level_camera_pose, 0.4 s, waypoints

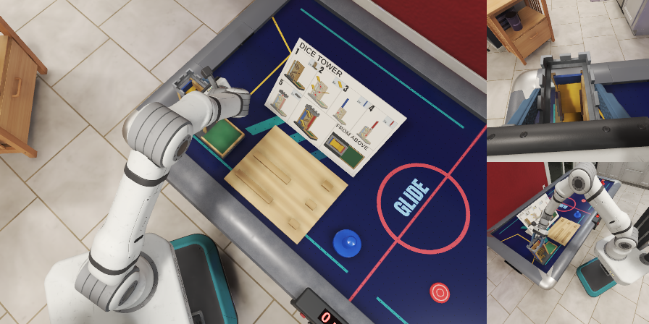R -145 1097 589, -57 64 51, 67 1 74, 77. Base. Camera 2103, 0 95 31, 100 0 0
R464774397443564551567501574077 B500500500

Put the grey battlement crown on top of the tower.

R464775397443564551567501574071
